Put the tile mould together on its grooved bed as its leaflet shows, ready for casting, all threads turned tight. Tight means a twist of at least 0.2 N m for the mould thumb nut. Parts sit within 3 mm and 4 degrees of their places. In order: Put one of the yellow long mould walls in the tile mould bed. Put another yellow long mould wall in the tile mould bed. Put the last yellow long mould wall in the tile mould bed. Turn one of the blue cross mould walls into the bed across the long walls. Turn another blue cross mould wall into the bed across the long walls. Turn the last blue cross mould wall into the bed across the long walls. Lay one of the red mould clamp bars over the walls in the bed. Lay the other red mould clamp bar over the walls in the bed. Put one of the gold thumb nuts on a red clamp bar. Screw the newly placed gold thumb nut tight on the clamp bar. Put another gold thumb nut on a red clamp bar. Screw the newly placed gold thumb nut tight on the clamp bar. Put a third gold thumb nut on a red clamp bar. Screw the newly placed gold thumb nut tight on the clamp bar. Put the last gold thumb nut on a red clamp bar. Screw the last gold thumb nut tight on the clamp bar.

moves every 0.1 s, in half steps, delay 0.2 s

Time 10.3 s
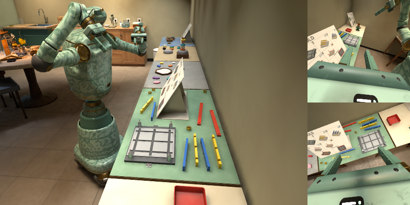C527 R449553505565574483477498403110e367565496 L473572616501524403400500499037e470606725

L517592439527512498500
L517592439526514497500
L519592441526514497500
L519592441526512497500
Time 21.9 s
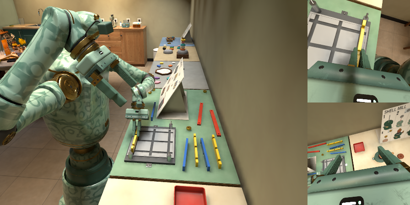C527 R485553373567574490488498401110e404565356 L475650462493579439401500511010e489617567

hold
hold
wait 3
L500492500
L500488500
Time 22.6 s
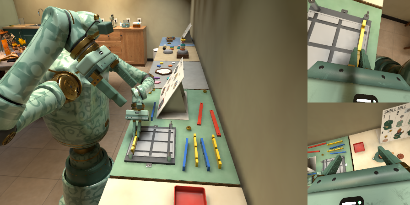C527 R485553373567574490487498401110e404565356 L475651462493579439401500511010e488617567

hold
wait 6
L500500500
L500504500500502500500
L498506501
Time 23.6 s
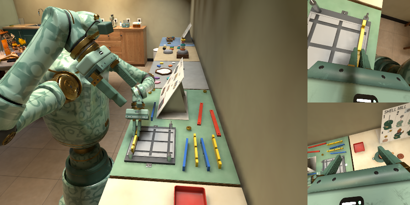C527 R485553373567574490488498401110e404565356 L476649462493579439401500511010e489616567

L498508501
L498510501
L500510500
L501510502
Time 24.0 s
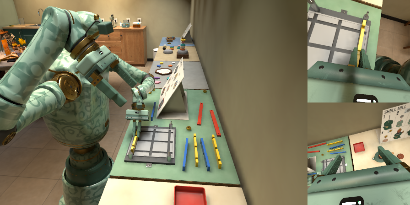C527 R485553373567574490488498401110e404565356 L475651462492579439401500512010e489617567

L498510501
L498510501
L500500500
hold
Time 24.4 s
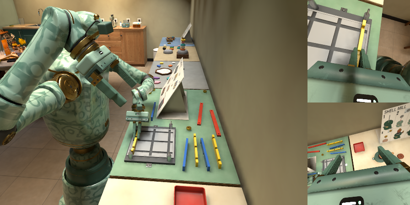C527 R485553373567574490487498401110e404565356 L476652462493579439401500512010e488618567

hold
hold
hold
hold
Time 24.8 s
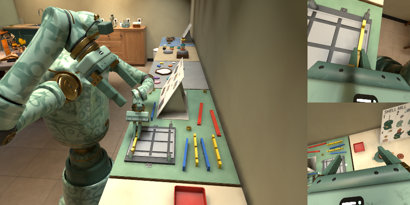C527 R485553373567574490488498401110e404565356 L476652462493579439401500512010e488618567

L498498501501500502521
L500496500
L500484500
L500468500
L500450500
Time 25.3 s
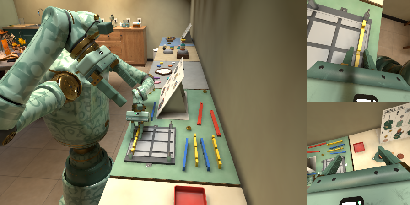C527 R485553373567574490487498401110e404565356 L476652462492579439401499512031e488618567

L497438499
L499446498
L499464498
L500482500
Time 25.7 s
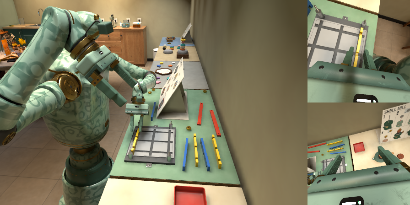C527 R485553373567574490487498401110e404565356 L476641462492579439401499512031e491612566

hold
L498498501
hold
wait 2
B500498500
